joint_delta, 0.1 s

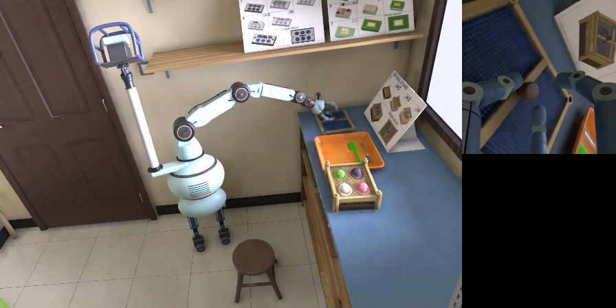R joints 91 63 51 -11 12 87, -92 -884 58, -18 -80 -57, -91 -9 41, 44, tips 0 -30 147, 26 15 147, -26 15 146. Torso joints 146. Base. Camera -1781 10 1181, 81 -12 -58, -24 -96 -14

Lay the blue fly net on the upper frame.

R498516496479487522501t500499499i501500499m500500500
